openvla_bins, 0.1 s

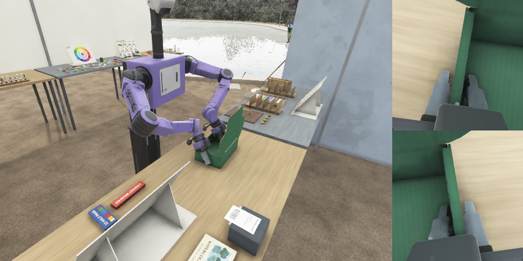R 70 166 1164, 40 91 5, -50 27 -82, 21. L 190 67 1354, 52 81 26, -50 54 -68, 23. Base. Camera 1514, 3 -88 -48

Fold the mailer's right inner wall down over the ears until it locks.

128 128 128 128 128 127 83 128 128 128 128 128 128 62 128 128 128
